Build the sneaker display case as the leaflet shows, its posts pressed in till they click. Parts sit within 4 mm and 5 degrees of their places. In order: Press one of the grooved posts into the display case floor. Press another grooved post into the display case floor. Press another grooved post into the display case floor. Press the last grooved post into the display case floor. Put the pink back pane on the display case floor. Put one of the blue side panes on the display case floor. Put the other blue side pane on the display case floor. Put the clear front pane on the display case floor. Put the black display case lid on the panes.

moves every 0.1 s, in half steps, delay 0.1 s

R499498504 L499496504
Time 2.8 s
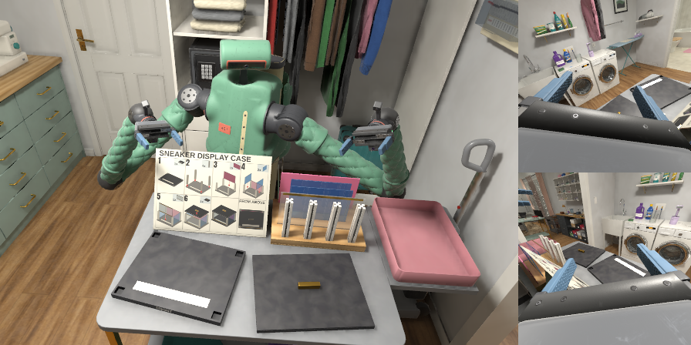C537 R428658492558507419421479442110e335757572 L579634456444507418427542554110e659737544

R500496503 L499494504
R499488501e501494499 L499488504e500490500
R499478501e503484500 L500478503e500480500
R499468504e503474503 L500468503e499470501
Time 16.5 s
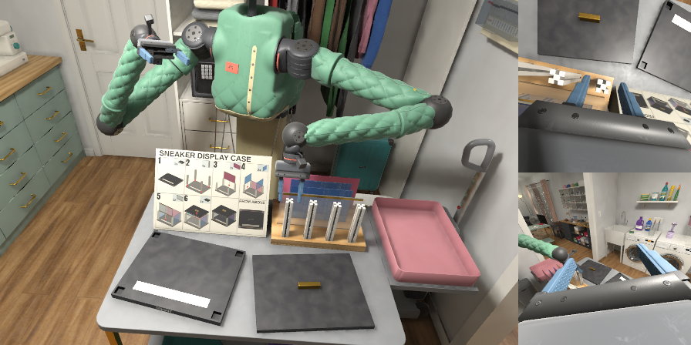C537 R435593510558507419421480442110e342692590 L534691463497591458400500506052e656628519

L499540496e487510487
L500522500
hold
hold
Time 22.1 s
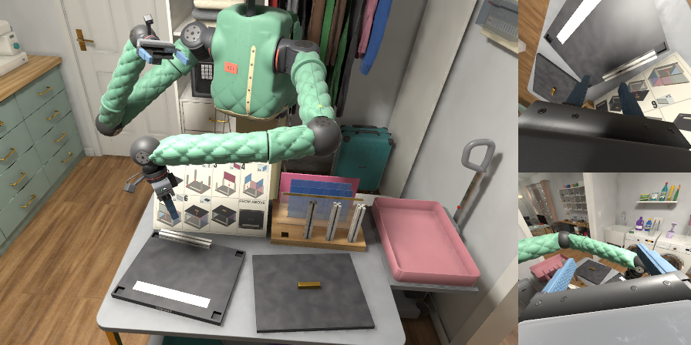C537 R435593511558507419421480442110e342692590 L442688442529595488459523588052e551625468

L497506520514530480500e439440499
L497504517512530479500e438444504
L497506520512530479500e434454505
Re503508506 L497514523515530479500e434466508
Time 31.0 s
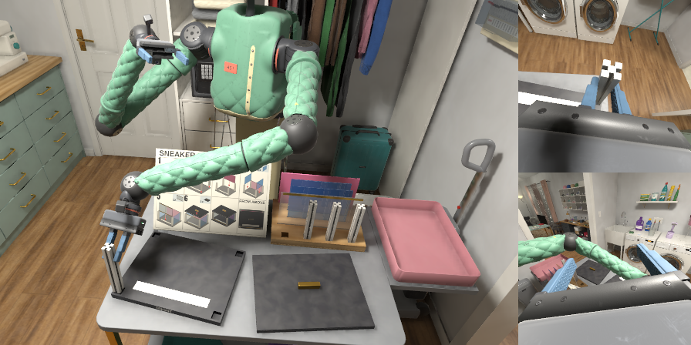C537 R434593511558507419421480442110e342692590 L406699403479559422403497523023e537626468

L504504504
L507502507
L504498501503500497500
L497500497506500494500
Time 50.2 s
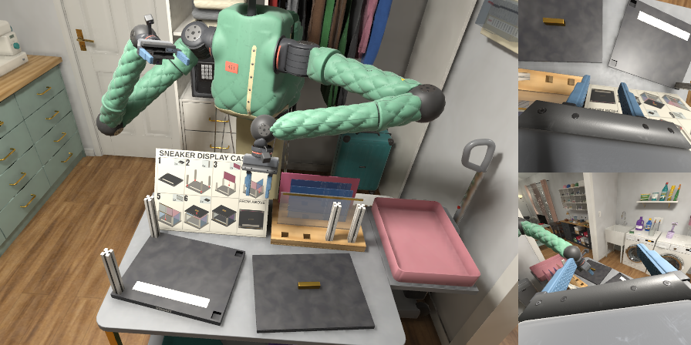C537 R435593511558507419421479442110e342692590 L510682460494591460401499513052e636609498

L613498504499496499500
L612496506500496500500
L615498506500494500500
L612494506
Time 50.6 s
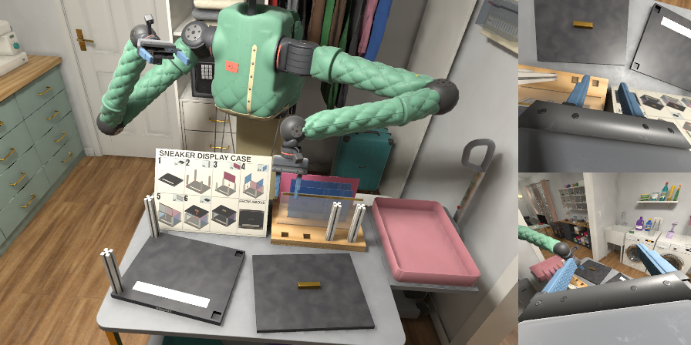C537 R435593510558507419421480442110e342692591 L533683460495591459401500510052e656612517

L613496504499496499500
L613500504499494499500
L605504504
L593508504e538514584
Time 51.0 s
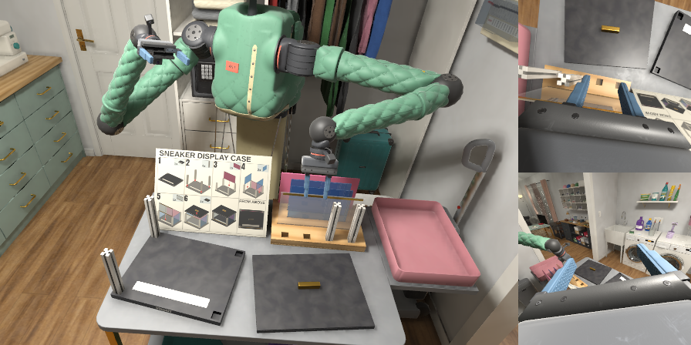C537 R435593511558507419421479442110e342692591 L557683461497591458400500507052e671615540

L574510505e525514563
L550510504e515512539
L523504503
L507500501
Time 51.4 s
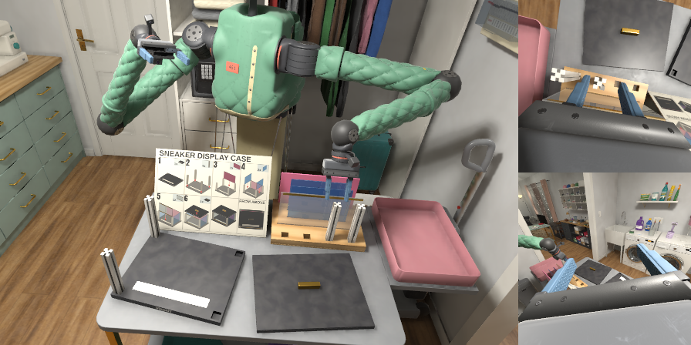C537 R435593511558507419421479442110e342693591 L573685461497591458400500506052e678618556

hold
hold
hold
hold
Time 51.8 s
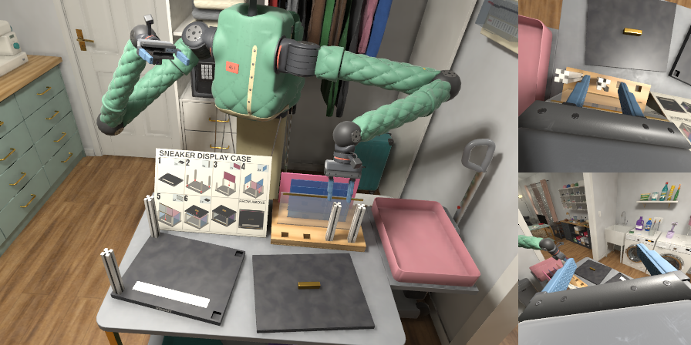C537 R435593510558507419421480442110e342693591 L574686461497591458400500506052e678618557

L499496504
L496496504
hold
hold
L497496503
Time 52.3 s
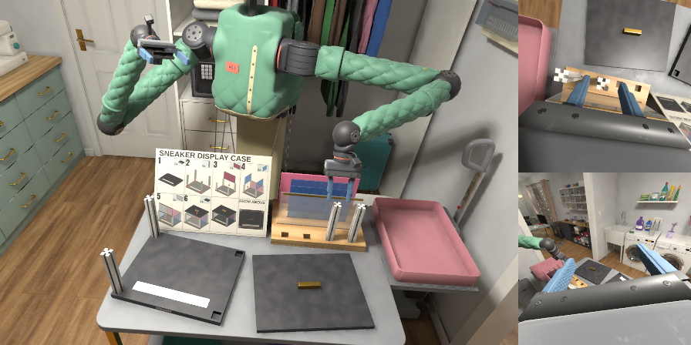C537 R435593510558507419421480442110e342693591 L574685461497591458400500506052e678618556

hold
L499504501
L499522499
L499542496501500501500
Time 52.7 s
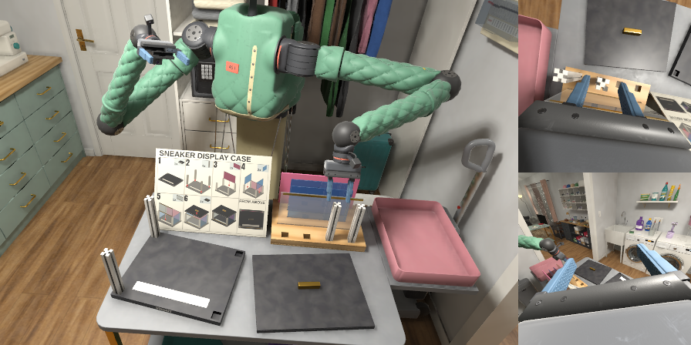C537 R435593510558507419421480442110e342693591 L574686461497591458400500506052e678618556

L498554493
L498552493500500500500
L499544496
L499530499
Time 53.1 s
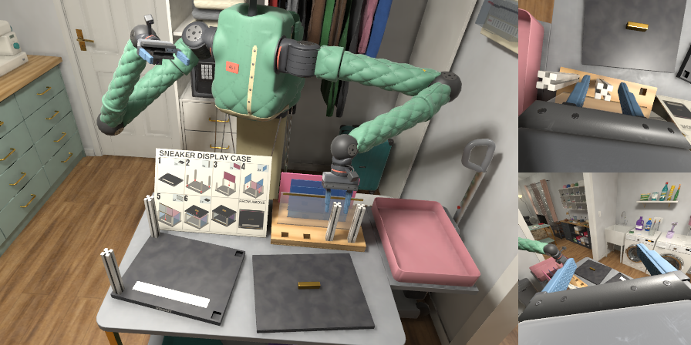C537 R435593510558507419421480442110e342693591 L574698459497591459400500506052e676618552

hold
hold
L500496503500500500460
L500496503500500500460
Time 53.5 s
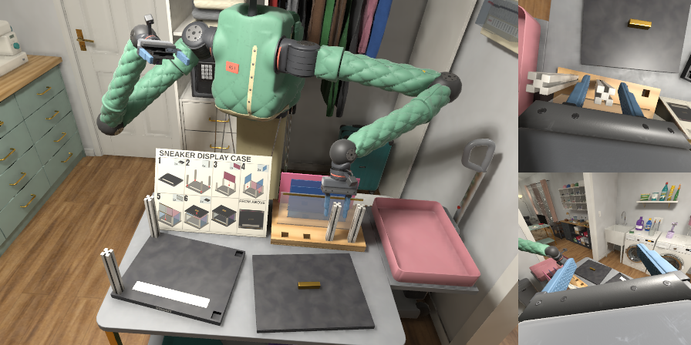C537 R435593511558507419421480442110e342692591 L574701459497591459400500506052e676618551

L499496501500500500460
L497496503500500500474
hold
L499476504
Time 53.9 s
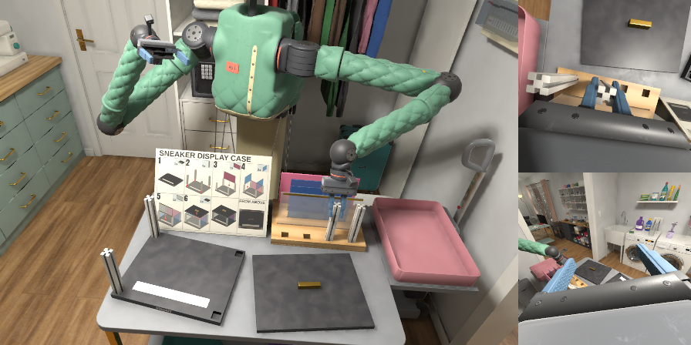C537 R435593510558507419421480442110e342693591 L574701459497591459400500506024e676618551

L499452501
L489430494
L476424485
L451442464500502500500
